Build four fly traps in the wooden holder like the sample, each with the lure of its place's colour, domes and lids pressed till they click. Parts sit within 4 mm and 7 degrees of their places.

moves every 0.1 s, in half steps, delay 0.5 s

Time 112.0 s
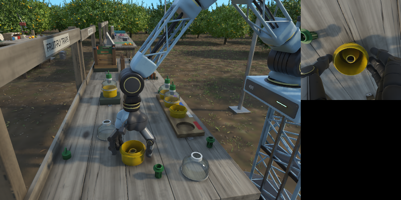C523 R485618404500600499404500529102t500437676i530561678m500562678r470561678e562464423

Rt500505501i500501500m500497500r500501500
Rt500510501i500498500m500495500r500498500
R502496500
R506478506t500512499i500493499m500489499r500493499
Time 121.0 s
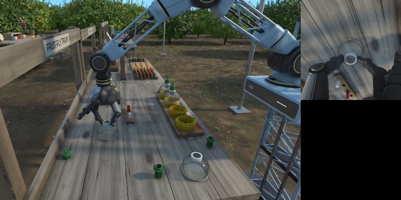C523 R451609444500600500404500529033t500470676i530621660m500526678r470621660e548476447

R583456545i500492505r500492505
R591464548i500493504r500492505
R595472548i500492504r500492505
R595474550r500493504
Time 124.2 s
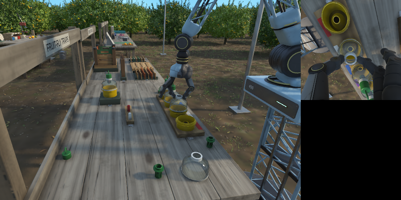C523 R540595492499600501404498529032t500470675i530595676m500526678r470598675e598427470

Rt500505499i500506497m500493500r500503498
Ri500510495r500507496
Ri500511494m500494500r500509495
R502510500t500502500i500512493m500498501r500511493
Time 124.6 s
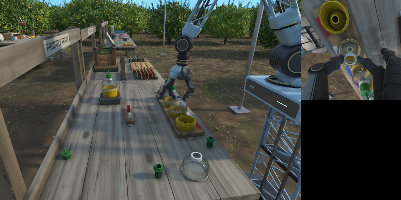C523 R540596492498600502404497529032t500469675i530595676m500525676r470598675e597428471

R502498500t500497500i500514491m500506502r500515490
R500496500t500493500i500517488m500511502r500516489
R500498500t500492500i500513490m500511501r500514489
Ri500508493m500507501
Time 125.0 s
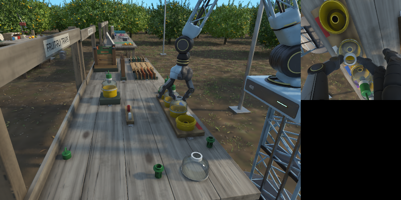C523 R540596492497600502404497529033t500469675i530604672m500525676r470604672e597428471

Rt500497500
R500496496i500504496r500504496
R497488482
R496478464
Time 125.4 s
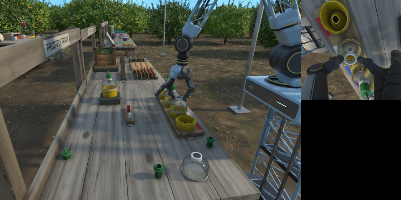C523 R540596492498600501404498529047t500464675i530622659m500534678r470622660e598428471

R492478436
R489482415
R488490399
R489494392
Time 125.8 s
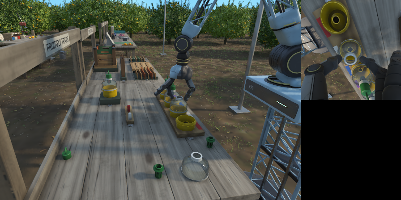C523 R540595490499600501404498529053t500461675i530622660m500537678r470622660e598427470

R493498390
R493500390498500498500
R497502390
R497504392
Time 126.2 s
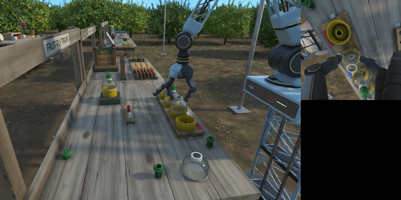C523 R538591474499600502404498529053t500461675i530622659m500537678r470622660e602425461

R501504392
R503506392
R505508391
R507510391
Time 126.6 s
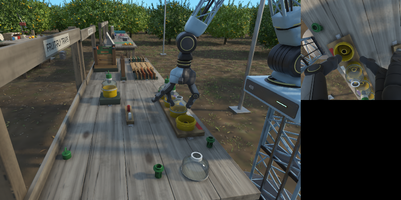C523 R537591451500600501404499529053t500461675i530622659m500537678r470622660e602426451

R509512393
R513514393
R515516393
R515520395
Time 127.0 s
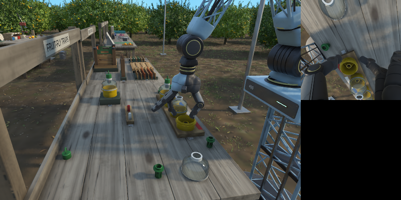C523 R538592428500600501404499529053t500461675i530622659m500537678r470622660e601427441

R516522407496500500500
R515524421
R511524445498500500500
R508524467
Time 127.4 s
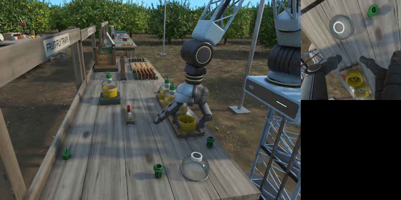C523 R540595406500600501404500529053t500461675i530622659m500537678r470622660e601430430

R503516486
hold
hold
hold
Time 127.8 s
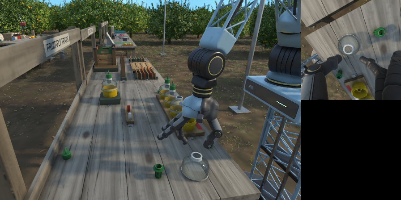C523 R543600389500600500404500529053t500461675i530622659m500537678r470622660e599434420

R500518502
R502534502498500500500t500501501i500503497m500498500r500503497
R502538500t500504501m500494500
R500526500t500508501m500491500
R500514502t500511500i500503497m500489500
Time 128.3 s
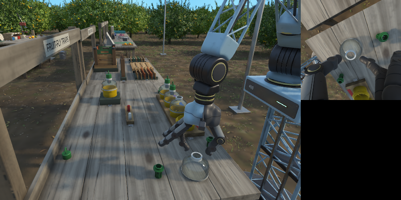C523 R544602387500600500404500529053t500461675i530622659m500537678r470622660e598436418

Rt500512500m500494500
Rt500506500m500494500
Rt500503499m500494498r500503497
R500500500t500506497i500501499m500486495r500501499
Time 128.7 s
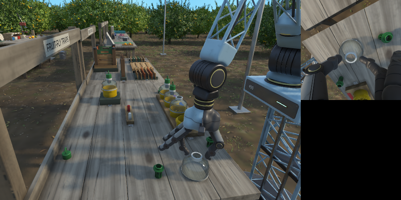C523 R544608387500600499404500529048t500463676i530622660m500533678r470621660e594439416

Rt500510496i500497503m500480493r500497503
R500496500t500512496i500493505r500494505
R500480506i500492506m500481494r500492506
R501460516i500492506r500492506
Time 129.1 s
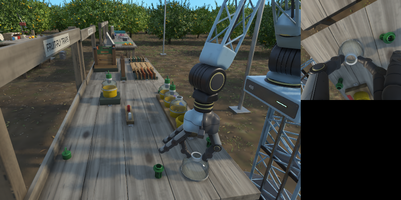C523 R544609387500600499404500529035t500471677i530621660m500528679r470621660e594439416

R500444538i500492505r500494504
R502438560r500496503
R503444578
R504452590i500494503r500497502
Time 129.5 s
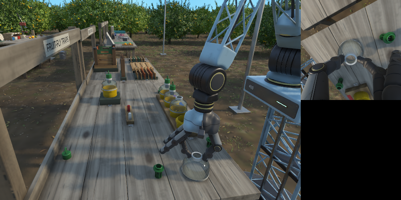C523 R544609387500600499404500529033t500471676i530615665m500526678r470616664e595438417

R504462598502500500500i500493504r500499501
R504466600
R504472602i500495503
R505478604
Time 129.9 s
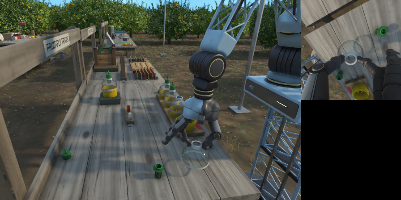C523 R544597396500600499404500529033t500471676i530606671m500526678r470609669e602430428

R505484604502500500500
R505488604
R505492604
R503498604
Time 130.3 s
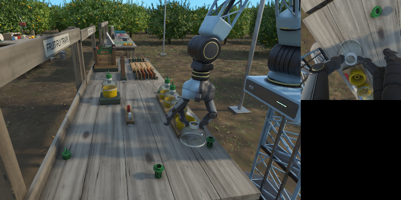C523 R545589416499600499404499529033t500471676i530600674m500526678r470607671e608424440

R502506594
R503512580502500502500
R503518554
R502520532
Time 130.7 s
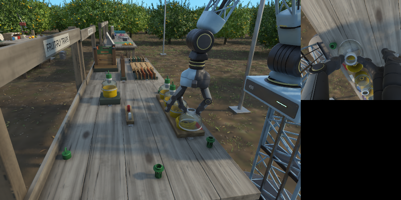C523 R546586438499600499404499529033t500471676i530597676m500526678r470606671e612422450

R501514514
hold
R500500500
hold
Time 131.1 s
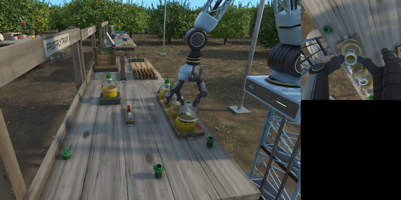C523 R546588457498600500404498529033t500471676i530597676m500526678r470606671e610422456

R500502500
R500508500
R500516498
R500522498
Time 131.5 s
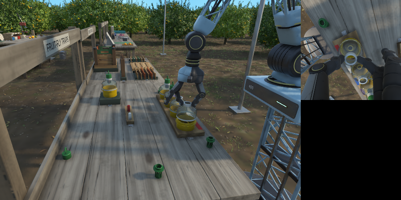C523 R546590460498600500404498529033t500471676i530597676m500526678r470606671e608422456

R500520498
R502520500
R500522500
R500522500
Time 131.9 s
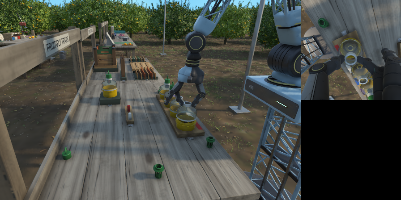C523 R546591460498600500404498529033t500471676i530597676m500526678r470606671e606423456

R502526500
R502526500
Rt500508498i500502498m500489498r500503498
Rt500505499i500505496m500492499r500506496
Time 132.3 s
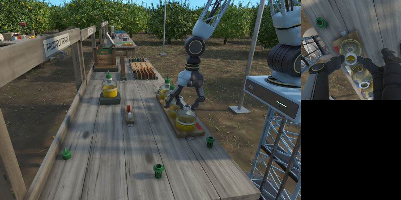C523 R546596459498600500404498529033t500471676i530597676m500526678r470606671e603425455

R500524500i500509495r500508494
R500522500i500510495m500492500r500505496
R500510500t500502500i500511494m500496501r500505496
R502498500t500496501i500514490m500504502r500509493
